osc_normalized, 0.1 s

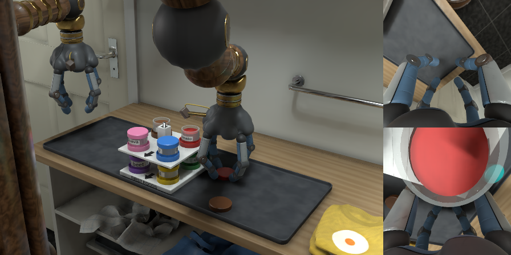R 577 -108 21, 0 0 -100, 87 -50 0, 46, tips 0 -34 178, 33 0 177, 0 32 177, -33 -1 177. L 540 347 123, 0 0 -100, -100 9 0, 62, tips 0 41 179, 41 0 178, 0 -40 179, -40 0 178. Base. Camera -342 -539 571, 80 46 -39, 50 -86 1

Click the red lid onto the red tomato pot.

[0.000, 0.000, 0.043, 0.000, 0.000, 0.000, 0.68, 0.000, 0.000, 0.000, 0.000, 0.000, 0.000, 0.000, 0.000, 0.000, 0.000, 0.000, 0.000, 0.000, 0.000, 0.000, 0.000, 0.000, 0.000, 0.37, 0.000, 0.000, 0.000, 0.000, 0.000, 0.000, 0.000, 0.000, 0.000, 0.000, 0.000, 0.000, 0.000, 0.000, 0.000]
